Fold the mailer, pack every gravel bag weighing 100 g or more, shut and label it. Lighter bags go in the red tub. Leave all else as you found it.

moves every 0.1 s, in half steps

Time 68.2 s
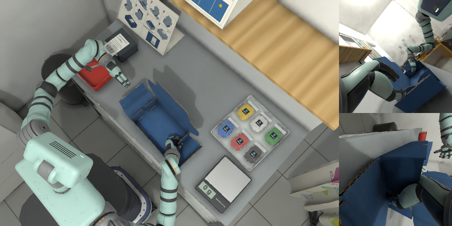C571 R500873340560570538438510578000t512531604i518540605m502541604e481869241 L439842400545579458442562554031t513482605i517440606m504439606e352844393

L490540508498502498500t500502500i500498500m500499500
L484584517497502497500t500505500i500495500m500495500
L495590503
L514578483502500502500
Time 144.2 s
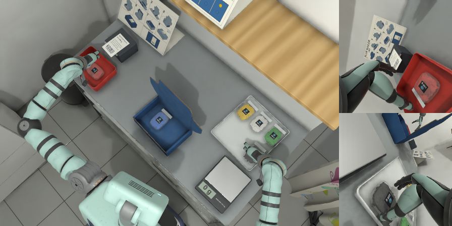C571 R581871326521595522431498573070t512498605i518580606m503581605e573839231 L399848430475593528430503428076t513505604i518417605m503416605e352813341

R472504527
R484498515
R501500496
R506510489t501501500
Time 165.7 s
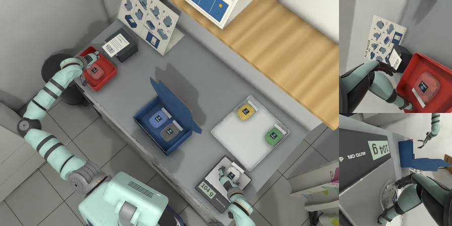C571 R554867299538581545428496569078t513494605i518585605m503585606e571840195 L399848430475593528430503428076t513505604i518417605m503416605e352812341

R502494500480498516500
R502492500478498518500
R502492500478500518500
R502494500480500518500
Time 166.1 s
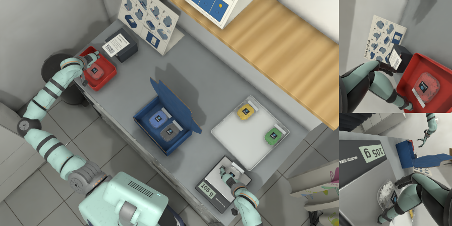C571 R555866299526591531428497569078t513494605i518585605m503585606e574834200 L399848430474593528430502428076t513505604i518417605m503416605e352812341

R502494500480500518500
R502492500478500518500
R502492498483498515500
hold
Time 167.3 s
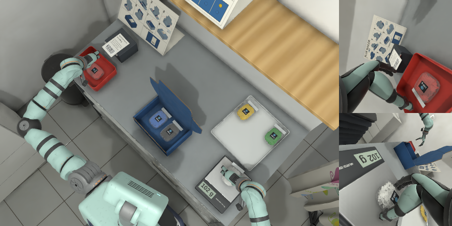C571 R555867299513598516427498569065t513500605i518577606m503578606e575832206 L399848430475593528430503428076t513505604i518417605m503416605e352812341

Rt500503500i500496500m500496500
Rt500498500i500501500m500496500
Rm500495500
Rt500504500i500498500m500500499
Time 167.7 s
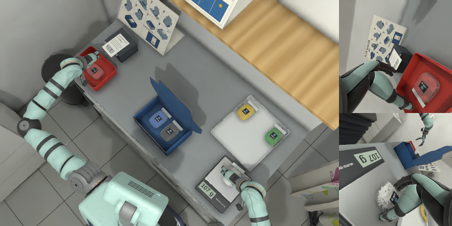C571 R555867299513598516427498569065t513498605i518577606m503575606e575832206 L399848430475593528430503428076t513505604i518417605m503416605e352812341

Rt500513500i500492500m500498499
Rt501520500i499487500m500496499
R498490498t501520500i499487500m500493500
R496454499t501520499i499486499m500491499
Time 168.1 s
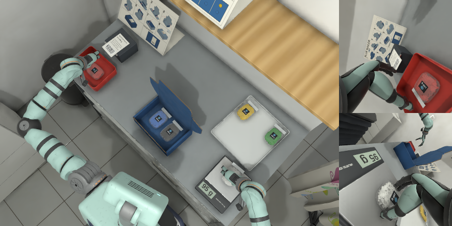C571 R555865299513598516427498569060t513503605i517575605m503575605e576832206 L399848430475593528430503428076t513505604i518417605m503416605e352812341

R489416504500502500500
R461420518
R434444533500504498500i500487500
R417470543
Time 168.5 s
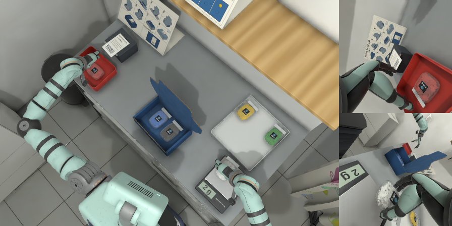C571 R544851305515598516429499571059t513502605i517574605m503574605e577824214 L399848430474593528430503428076t513505604i518417605m503416605e352812341

R410488548502504498500e496508585
R408494548502504498500e491512590
R405496549502504498500
R409496552502504498500
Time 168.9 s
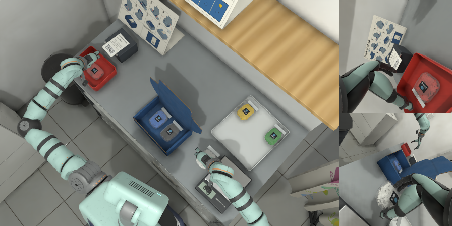C571 R524850317517597516431500573059t513502605i518574606m503574605e576824234 L399848430474593528430502428076t513505604i518417605m503416605e352813341

R412496557
R415498561502502500500
R420498567
R425496572502500502500
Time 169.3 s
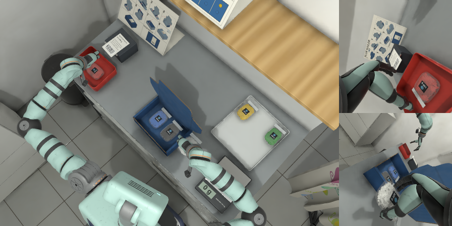C571 R508850330518597515432501574059t513502605i518574606m503574605e567823256 L399848430475593528430503428076t513505604i518417605m503416605e352813341

R427496574
R429498575502500502500e432508577
R429498575
R429496575503500503500t499520499m500494500
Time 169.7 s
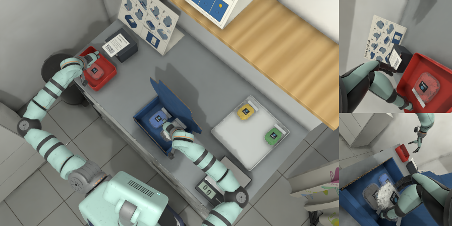C571 R490850349516598515432500574059t513502605i518574606m503574605e552822274 L399848430474593528430503428076t513505604i518417605m503416605e352812341

R431498575503500503500
R433506572502500502500
R439518565502500502500
R462538541
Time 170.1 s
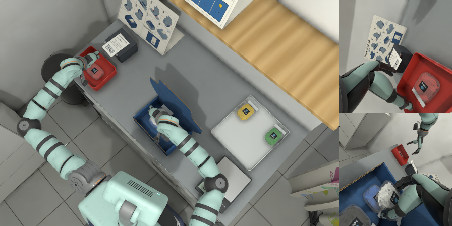C571 R476854364515598514432500574059t511502605i518574606m503574605e534821286 L399848430475593528430503428076t513505604i518417605m503416605e352812341

R487560514
R500570500
R503566497
R501538496t502519499
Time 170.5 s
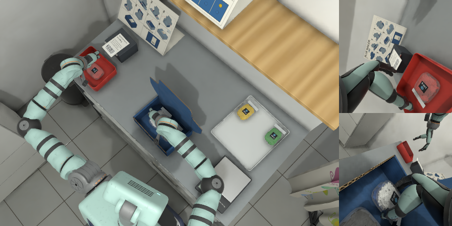C571 R476868365514598515432499574059t511502605i518574606m503574605e531830285 L399848430474592528430502428076t513505604i518417605m503416605e352812341

R498510498
hold
R501496496
Rt501515500i500490500m500495500
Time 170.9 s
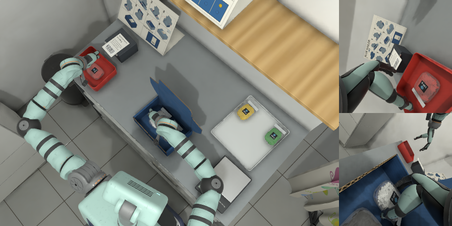C571 R475869365514598515432498574059t512502605i518574606m503574605e531831285 L399848430475593528430503428076t513505604i518417605m503416605e352812341

Rt500505500i500497500m500498500
Rt500499500i500501500m500501500
Rt500499500i500501500m500501500
Rt500498500i500502500m500502500
Rt500498500i500503500m500503500
Rt500497500i500503500m500503500
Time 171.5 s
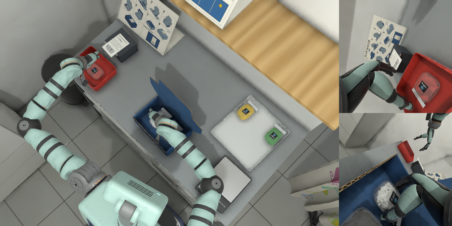C571 R475869365514598515432498574066t512499604i518578606m503577606e531831285 L399848430475593528430503428076t513505604i518417605m503416605e352812341

Rt500499500i500503500m500504500
hold
hold
R500490498i500501500
R500452498
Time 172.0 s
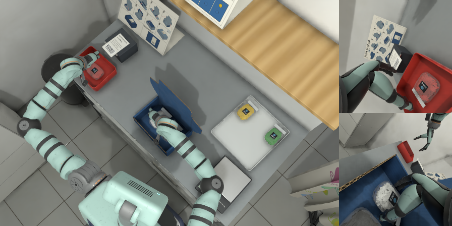C571 R476867366514598515432498574069t512498604i518580606m503580606e531831285 L399848430475593528430503428076t513505604i518417605m503416605e352812341

R503414495
R515412477
R534428458
R552458440500500498500
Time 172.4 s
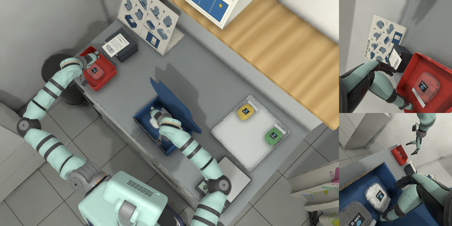C571 R480850360515598516432498574069t512498604i518581606m503580606e537822284 L399848430475593528430503428076t513505604i518417605m503416605e352812341

R565486426
R571498419500500498500
R571498419
R571498419498500498500
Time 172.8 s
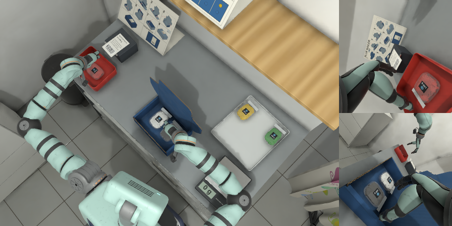C571 R496849343516597518432498574069t512498604i518581606m503580606e555823271 L399848430475593528430503428076t513505604i518417605m503416605e352812341

R571500419498500498500
R571500419498500498500
R572500422498500498500
R578498431499500496500
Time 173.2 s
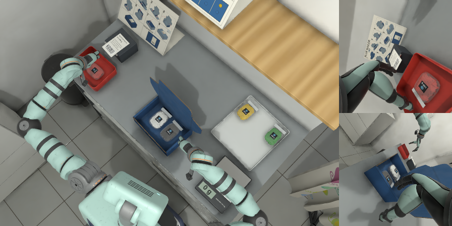C571 R512849326518597519432498574069t512498604i518581606m503580606e568823253 L399848430475593528430503428076t513505604i518417605m503416605e352813341

R585498447501500494500e536508418
R592500483504500493500
R592502518506500491500
R586502545508502491500
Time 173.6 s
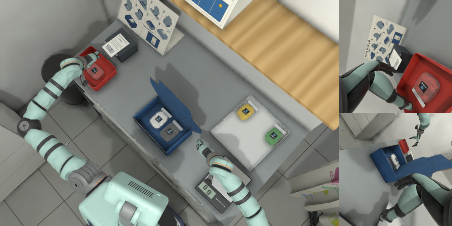C571 R529850324522595522432499573069t512498604i518581606m503580606e574825239 L399848430475593528430503428076t513505604i518417605m503416605e352812341

R579502562508502490500
R573506569508502490500
R571512571510502490500
R569516570512502490500
